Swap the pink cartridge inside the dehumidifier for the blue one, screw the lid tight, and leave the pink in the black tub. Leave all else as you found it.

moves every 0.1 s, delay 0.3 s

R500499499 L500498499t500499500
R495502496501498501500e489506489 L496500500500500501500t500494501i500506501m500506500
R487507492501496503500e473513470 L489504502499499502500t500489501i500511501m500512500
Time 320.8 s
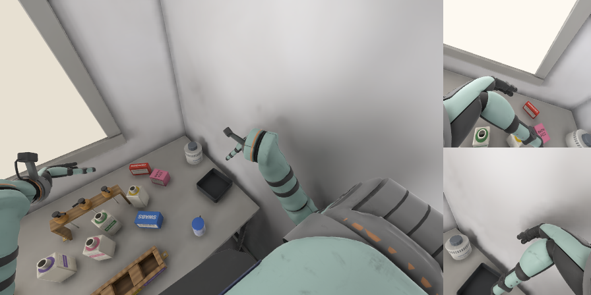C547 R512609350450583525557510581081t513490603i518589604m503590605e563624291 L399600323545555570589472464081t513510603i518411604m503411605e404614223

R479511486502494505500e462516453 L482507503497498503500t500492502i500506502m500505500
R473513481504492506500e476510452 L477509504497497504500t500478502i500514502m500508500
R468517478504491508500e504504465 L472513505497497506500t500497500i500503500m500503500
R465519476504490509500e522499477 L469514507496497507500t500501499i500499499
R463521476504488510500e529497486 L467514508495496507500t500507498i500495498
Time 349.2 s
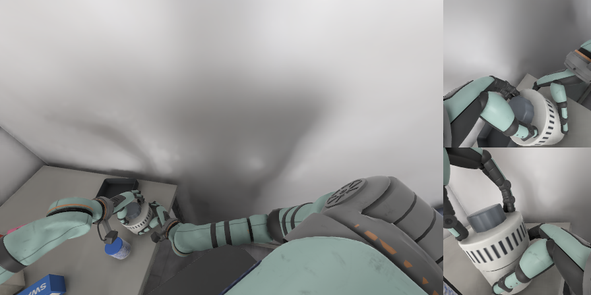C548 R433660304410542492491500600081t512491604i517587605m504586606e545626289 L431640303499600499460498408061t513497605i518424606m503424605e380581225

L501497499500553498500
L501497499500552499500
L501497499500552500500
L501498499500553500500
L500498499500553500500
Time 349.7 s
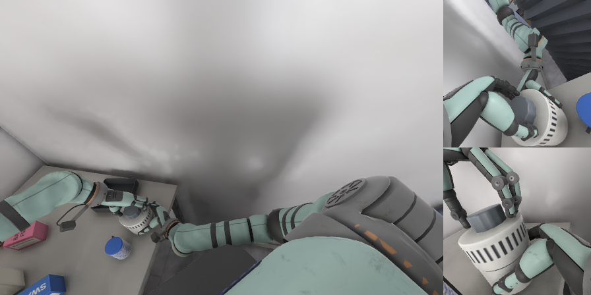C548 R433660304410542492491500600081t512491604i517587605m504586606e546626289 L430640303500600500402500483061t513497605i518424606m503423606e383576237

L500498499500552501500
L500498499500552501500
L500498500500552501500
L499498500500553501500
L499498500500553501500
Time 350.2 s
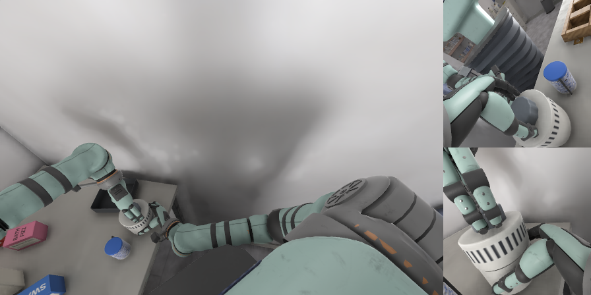C548 R433660304410542492491500600081t512491604i517586605m504585606e545626288 L430639303501600500432501573061t513497605i518424606m503424606e397575255

L500498500500540501500
L500499499500519501500
L500499499500505501500
hold
hold
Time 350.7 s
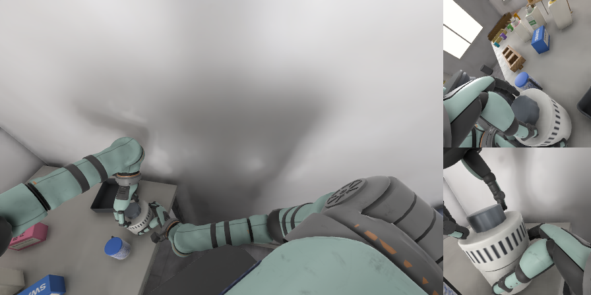C548 R433660304410542492491500600081t512491604i517586605m504585606e545626288 L430639303501600499517500599061t513497605i518424606m503424606e407574264

hold
Lt500498500i500502500m500503500
Lt500496500i500504500m500505500
Lt500496500
Lt500496500i500504500m500505500
Lt499496500i500504500m500505500
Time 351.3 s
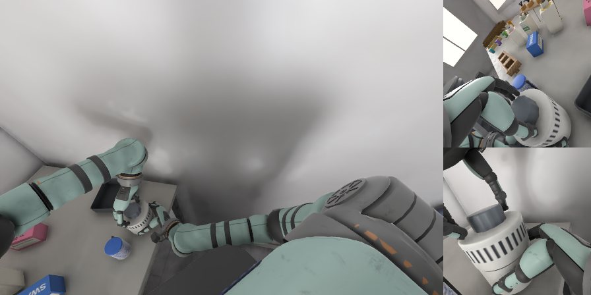C548 R433660304410542492491500600081t512491604i517586605m504585606e545626288 L430639303500600499521501598059t513497605i518425606m503425606e407574264

Rt498546499i500473503m500479499 Lt499496500i500504500m500505500
Lt500496500i500505500m500505500
Lt500501500i500505500m500505500
Li500505500m500506500
Li500505500m500506500
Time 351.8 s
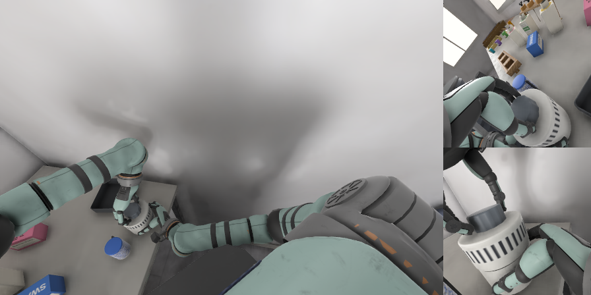C548 R433660304410542492491500600081t512491604i517586605m504585606e545626288 L430639303500600499521501598048t513492605i518431606m503432606e407574264

Li500506500m500503500
Lt500499500i500501500m500501499
Lt500490500i500505499m500503499
Lt501482498i500510498m500506498
L501498500501497500500t501478497i500513497m500508498
L501498499501478500500
L501498498500458500500t501485498i499511498
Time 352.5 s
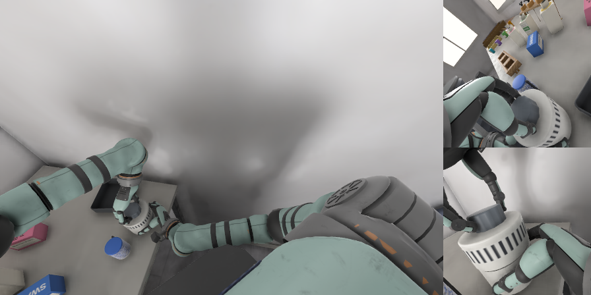C548 R433660304410542492491500600081t512491604i517586605m504585606e545626288 L430639303500600499521501598043t513492605i518437606m503438605e407574264

L501498498500450500500
L500498498500449500500
L500498499500448499500t502482497i499512497m501508498e474502478
L501498499500448499500t503480497i499513497
L501498499500448500500t503478497i499514497m501509498
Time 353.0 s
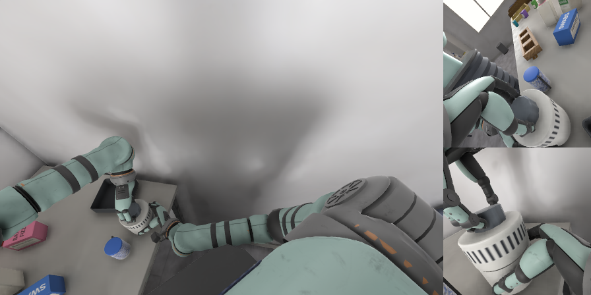C548 R433660304410542492491500600081t512491604i517586605m504585606e545626288 L430639303499600500469500595040t512491605i518438605m503438605e403574261

L501498499500448500500
L500498499501448500500
L500498499501448500500t504478496
L500499499501449500500e479493467
L500499499500449500500
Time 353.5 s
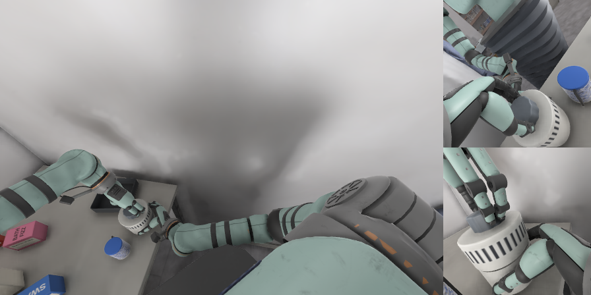C548 R433660304410542492491500600081t512491604i518586605m504585606e546626288 L431639303500600499403500526040t512491605i518438605m503439606e388576246

L501499499500450500500
L502499498500452500500e494502482
L502499498500452500500e502526480
Rt500545500i499474503 L501499499500450501500
L500499500500448501500
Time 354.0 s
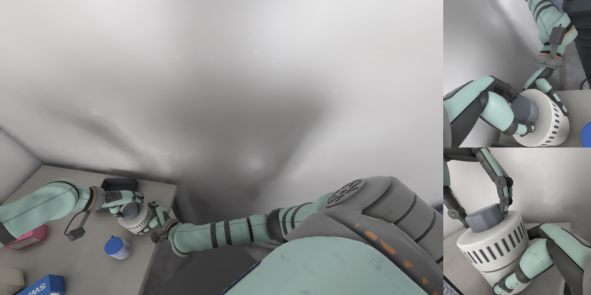C548 R433660304410542492491500600081t511491604i518586605m504585606e546626289 L430639304500600499425499434040t512490605i518438606m503438606e378571230

L501499500500447501500
L501499500500447502500
L501499499500447502500
Rt501546500m500479500 L501498499500448501500
L501498499499450501500
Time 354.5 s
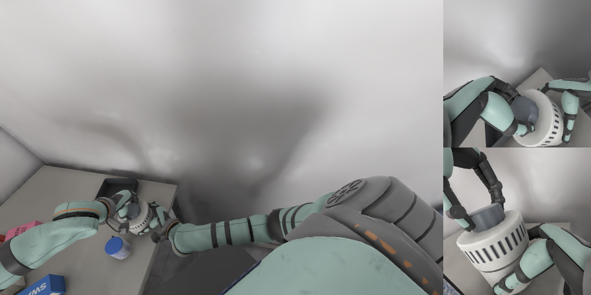C548 R433660304410542492491500600081t511491603i518586605m504585606e546626289 L430639304502600499510499401040t512490604i518438606m503438606e383588225

L502498499499466502500
L503498499500486502500
hold
hold
Lt503482497i500513497m500508498
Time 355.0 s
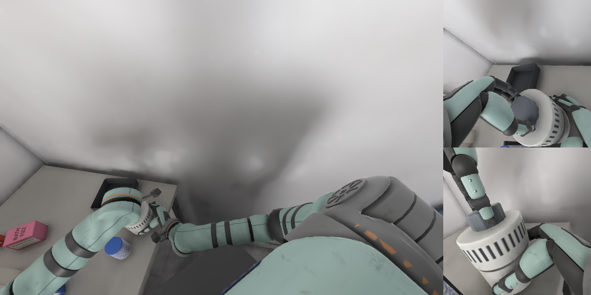C548 R433660304410542492491500600081t512491603i518586605m504585606e546626289 L430638304501600500583499445040t513490604i518438606m503438606e403607233

L502498499499501500500t501492499i500505499m500503499
Lt500501500i500499500m500499500
hold
Lt500502500i499499500m500499500
Lt500503500i500499500m500499500
Lt500505500i500496500m500496500
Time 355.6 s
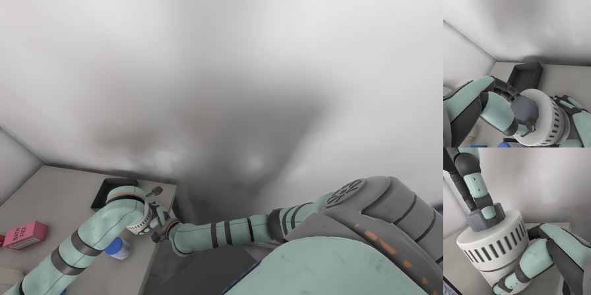C548 R433660304410542492491500600081t512491603i518586605m504585606e546626289 L430638304500600500585500447043t513491604i518436606m503436606e405608233

Lt500508500i500489499m501488499
Lt500506500i500487499m501486499
Lt500502500i500492500m500491499
L500499500500501500500i500498500m500498500
L500499500500518500500i500502500
L501499499500539500500t500499500m500502500
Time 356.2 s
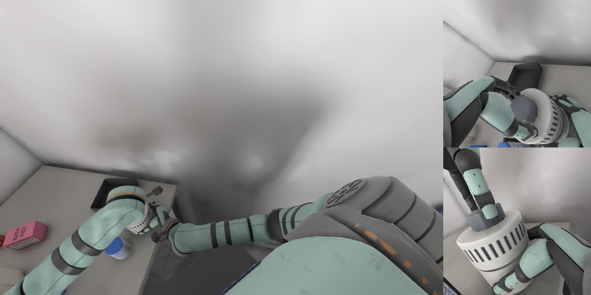C548 R433660304410542492491500600081t512491604i518586605m504585606e545626289 L430638304500600500585500447061t513498605i518425605m504425606e405608233

L501498498500549500500
L501498498500552499500
L501498499500553499500e466460483
L501497499501553499500
L501498498500553499500
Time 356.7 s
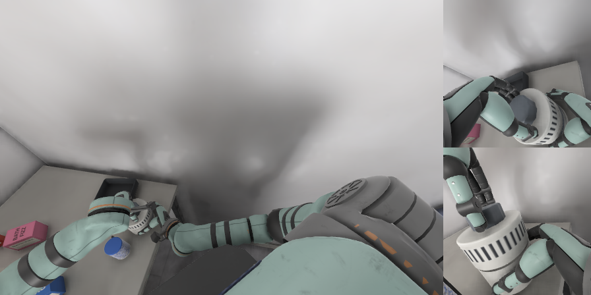C548 R433660304410542492491500600081t512491604i518586605m504585606e545626289 L430639304500600499551500414062t513498604i518424605m503424605e391597229

L501498498500553499500
L500498499500552499500
L499497500500550499500
L499497501500550499500
L501497500500551499500
